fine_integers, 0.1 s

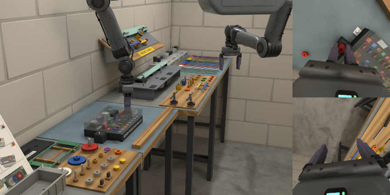R 504 -218 175, 0 0 -100, 0 100 0, 94. L 256 426 57, 1 0 -100, -100 7 -1, 24. Base. Camera -1393 677 610, 94 -20 -29, -21 -98 0
50353,-21793,17533,-2,-31413,2,9400,25640,42598,5696,-21389,22966,-78,2358,0,0,0

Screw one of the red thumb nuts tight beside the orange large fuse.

50391,-21778,17542,-1,-31416,0,9400,25731,42578,5896,-21383,22926,-145,0,-2,-5,-1
